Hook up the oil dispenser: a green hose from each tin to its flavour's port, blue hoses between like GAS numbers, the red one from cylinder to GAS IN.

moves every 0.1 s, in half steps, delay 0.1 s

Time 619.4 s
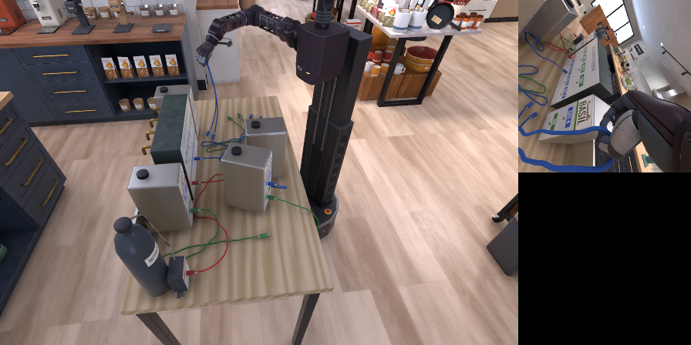C545 R429658589466594498461484409000t514530590i517539591m506537555r492536549l482535544e496621661

R489560561507512482500
R489562559507510482500m500501499
R491560557507510484500
R490560555508510486500
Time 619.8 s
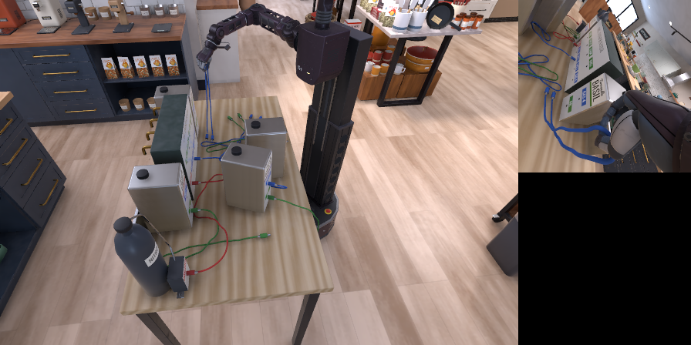C545 R428671602478597504453493412000t514530590i517539590m506537553r492536547l482535543e498620662

R492562556508508488500
R492564554508504490500
R492564554509502494500
R492564554510500498500
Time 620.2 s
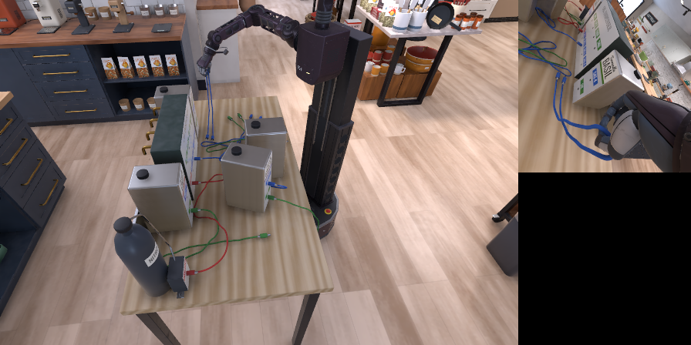C545 R426684614487599510448502415000t514530590i517539590m506538553r492536547l482535543e497621662

R494566554511498502500
R494566552513498504500
R494566552515496503500
R494566552515496503500
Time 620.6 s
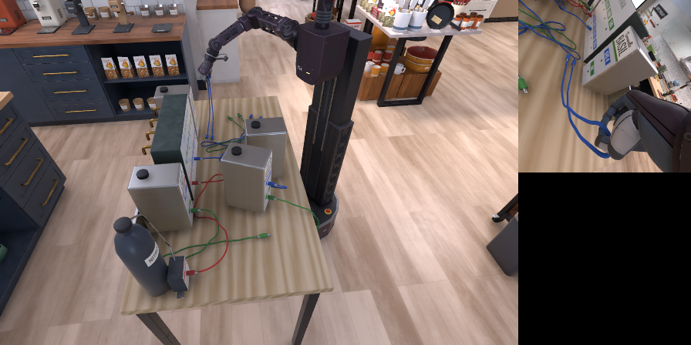C545 R424697626487598517449508414000t514530590i517539590m506538553r492536547l482535543e496624661

R494566552515496505500t501504498i501496497
R493566548513496506500t501503499
R495566548513496506500i501497498m500499502r500500501l500499501
R496562545513498506500t501502499
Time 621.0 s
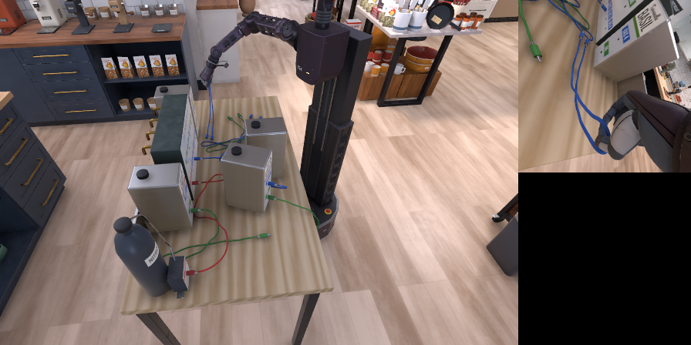C545 R422711637484595525451515414000t514530590i517539591m506538553r492536547l482535543e493629659

R496560544511498506500m500499503r500499502l500499502
R495554540511498506500
R497550535509498506500m500500502r500499502
R496546531509498506500l501499501
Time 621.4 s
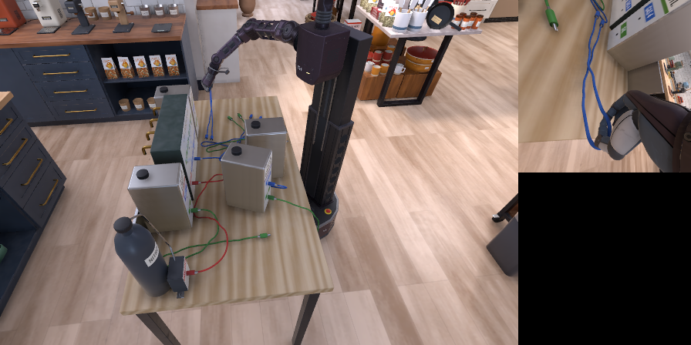C545 R421724647480592532452520414000t514530590i517539591m506537555r492535549l482534545e491637656

R498546531509498504500e492542477
R497540527507498505500m500500501
R498534523507498505500
R501526516
